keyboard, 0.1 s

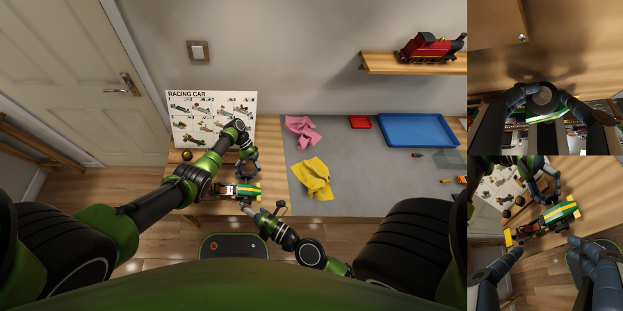R 67 693 146, -34 76 55, 81 53 -23, 69, tips 0 -44 145, 12 43 146, -12 42 146. L 63 844 340, -3 81 -59, 97 -11 -21, 36, tips 0 28 145, 12 -16 144, -12 -34 147. Base. Head 0 62. Camera 1684, 0 88 47, 100 0 0

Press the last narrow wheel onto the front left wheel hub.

L> a1 x10
